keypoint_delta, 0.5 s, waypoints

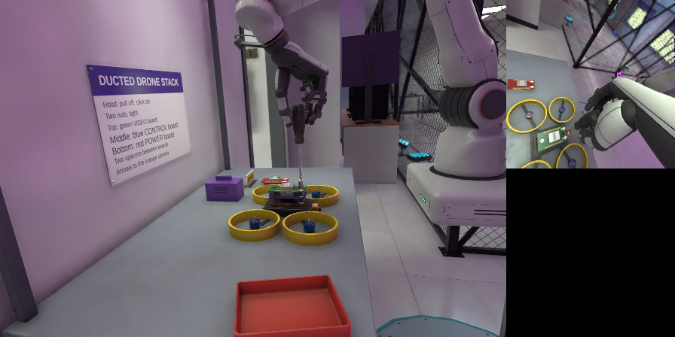R 120 75 815, -1 100 0, 85 1 52, 46, tips 22 33 177, 34 100 178, 9 100 178, -14 57 94, -31 55 85. Base. Camera 1215, -2 25 97, 100 8 0

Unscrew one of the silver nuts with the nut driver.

R499501503507501557494499437t500505500i500495500m500495500r500500499l500500500 B500500500
